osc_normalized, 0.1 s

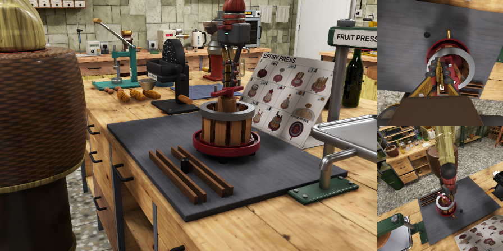R 569 -283 1034, -1 0 -100, 3 -100 0, 0. Base. Camera -98 -1048 1234, 53 79 -31, 83 -56 0

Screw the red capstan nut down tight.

[-0.013, 0.010, 0.037, 0.000, 0.000, 0.000, 1.00, 0.000, 0.000, 0.000]
